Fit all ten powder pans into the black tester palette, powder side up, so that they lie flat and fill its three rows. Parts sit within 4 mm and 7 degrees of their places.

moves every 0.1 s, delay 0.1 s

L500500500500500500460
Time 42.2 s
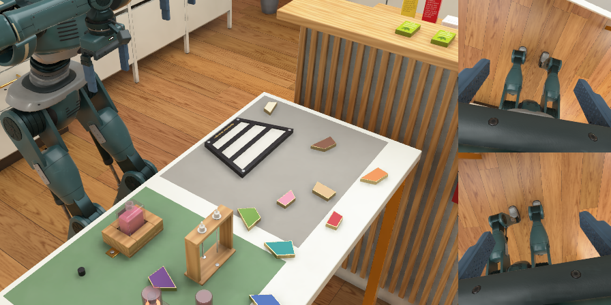C537 R425670541500600501449501414110e362628500 L465649593499600500450500413110e468607667

L504504500500502500460
L509510500500506500460
L519520501500512500460
L529530501500519500460
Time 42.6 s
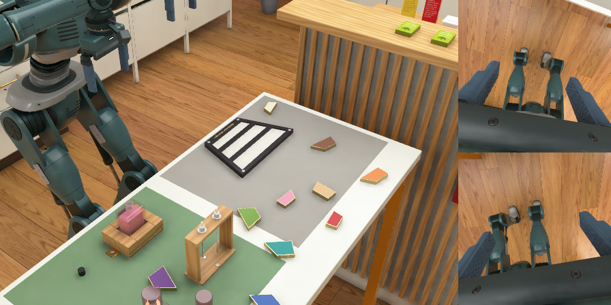C537 R425670541500600501449501414110e362628500 L468652593499600500445500417083e469608667

L538538501500524500463
L542542502500527500500e515527502
L543544502500528499500e513526501
L544546502500529499500e513528499
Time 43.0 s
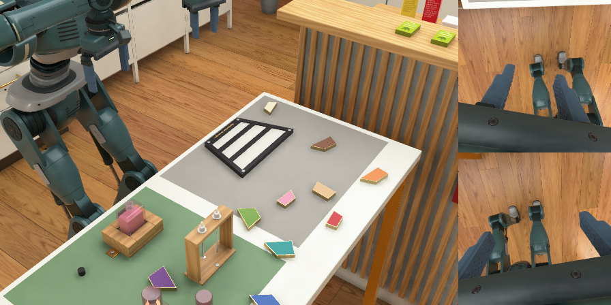C537 R425670541500600501449501414110e362628500 L484668594499600501419499442047e475619668

L544546501500529499500e512529497
L545546501500529499500e510529495
L544545501500529499500e508528493
L544545501500529499500e506527490
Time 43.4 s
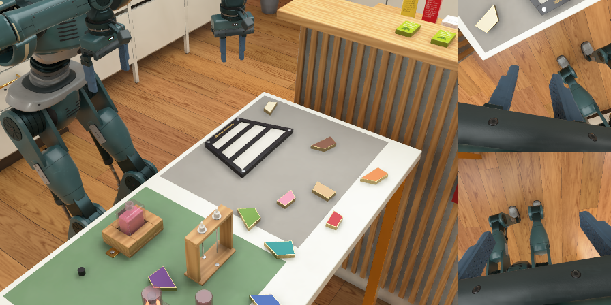C537 R425670541500600501450501414110e362628500 L503688595499600501402500481041e480631666

L543544501499528499500
L543544501499528499500
L537538501500525499500
L530531500500520499500
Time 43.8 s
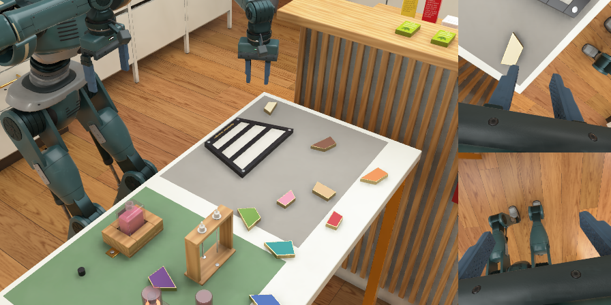C537 R425670541500600501450501414110e362628500 L521707596500600500402499522041e483643661

L521520499500514499500
L512511499500508500500
L506505499499504500500
hold
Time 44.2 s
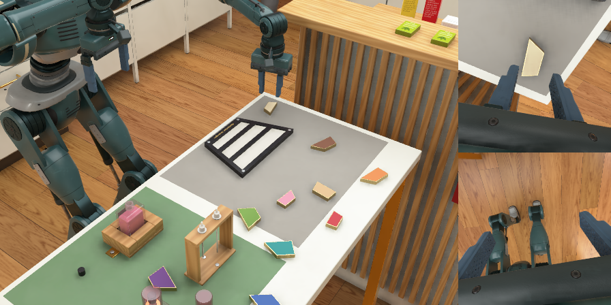C537 R425670541500600501450501414110e362628500 L529715596499600501408499539041e482651654

L501500500500500499500
hold
hold
hold
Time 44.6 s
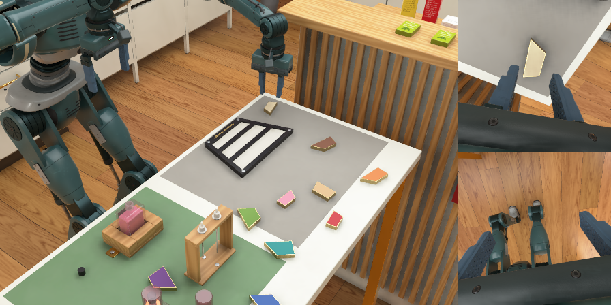C537 R425670541500600501450501414110e362628500 L529716596500600500408500540041e482651653

L500513499
L500525498499499500500
L499526498
Re500500500 L500518498e499506496
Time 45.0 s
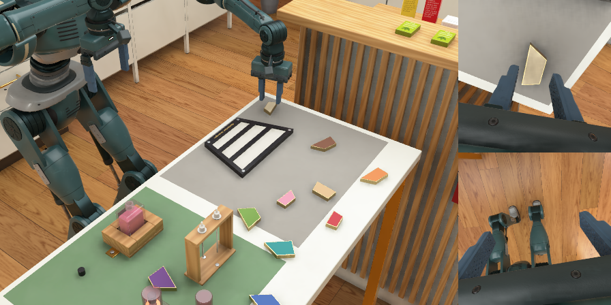C537 R425670541500600501450501414110e362628500 L529722596500600500408500539041e482654653

L500512499
L500507500
hold
hold
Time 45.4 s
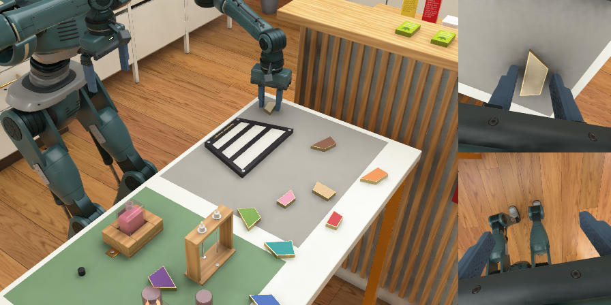C537 R425670541500600501450501414110e362628500 L529727595500600500408500539041e482657652

hold
L500500500500500500480
hold
hold
hold
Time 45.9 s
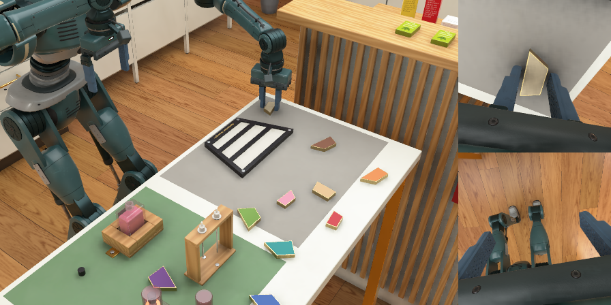C537 R425670541500600501450501414110e362628500 L529727595500600500408500539030e482657652

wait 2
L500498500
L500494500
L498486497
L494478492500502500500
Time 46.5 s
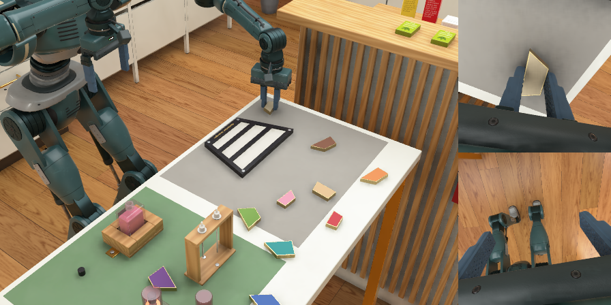C537 R425670541500600501450501414110e362628500 L529726595500600500408500539026e482656652

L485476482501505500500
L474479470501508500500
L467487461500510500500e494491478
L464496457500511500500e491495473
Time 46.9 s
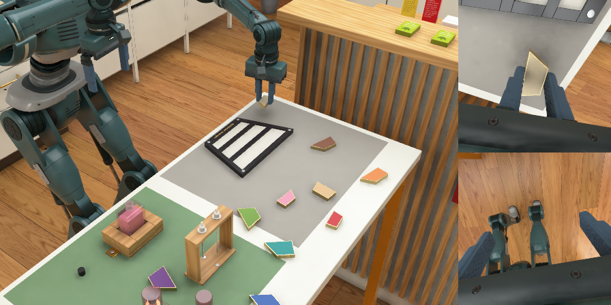C537 R425670541500600501450501414110e362628500 L523717588500600500411500545026e481652649

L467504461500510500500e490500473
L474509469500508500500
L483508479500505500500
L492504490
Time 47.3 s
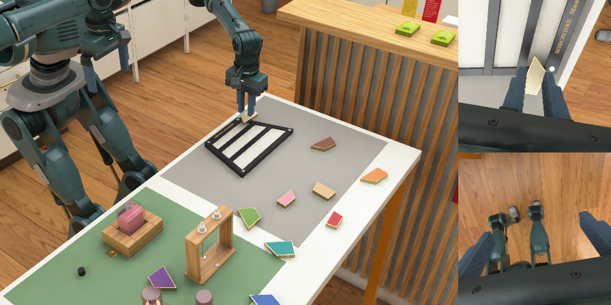C537 R425670541500600501449501414110e362628500 L509717572500600500418500557021e477651638

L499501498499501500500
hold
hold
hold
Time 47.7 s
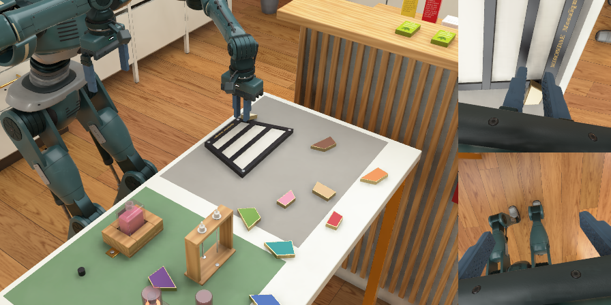C537 R425670541500600501450501414110e362628500 L507718569500600500419501559021e476652637

L502495504497500501515
L504491509493500502500
L508490518488500505500
L510493524483501507500
